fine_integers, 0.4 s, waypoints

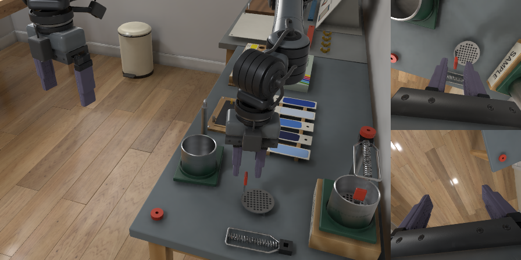R 506 19 245, 0 0 -100, 0 100 0, 94. L 369 340 105, 0 0 -100, -44 90 0, 32. Base. Camera 898 552 603, -68 -43 -59, -54 84 1
50612,1917,24546,2,31413,-3,9400,36950,34048,10533,-7157,30561,30,3197,0,0,0

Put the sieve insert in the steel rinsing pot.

50630,1862,24483,2,31415,-1,9400,36926,33995,8409,-7200,30545,35,0,-33,-25,2
